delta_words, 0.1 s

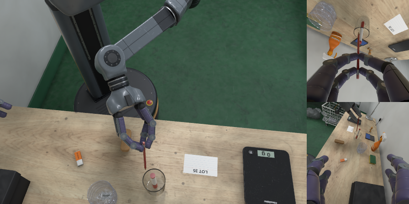R -523 646 341, 73 65 -22, 0 -32 -95, 151, tips 22 -87 176, 22 87 176, -22 87 176, -22 -87 176. L -87 723 317, 30 62 -73, 88 12 46, 0, tips 22 9 175, 22 -7 175, -22 -11 177, -22 12 177. Camera 981, -6 84 54, 100 7 0

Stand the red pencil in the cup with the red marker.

R right 0 L right 6 down 4 near 5 cw 6 tipright 6t500498499i500503498m500507498r500493498
